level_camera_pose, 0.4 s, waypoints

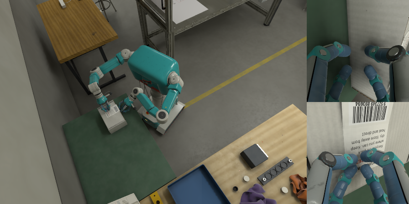R -498 1307 733, 27 85 -45, -29 -37 -88, 11, tips 0 -10 120, 14 0 123, 0 15 123, -10 0 121. L -391 1362 758, -71 56 -42, 3 -58 -82, 30, tips 0 22 123, 22 0 123, 0 -22 123, -22 0 123. Base. Camera 1396, -8 86 51, 100 9 0
R376827433527585455471463412011t500500500i500500500m500500500r500500500 L402841439429556458503442418030t500500500i500500500m500500500r500500500 B500500500

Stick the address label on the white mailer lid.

R384828438528585456471463412020t500490504m500501501r492500504
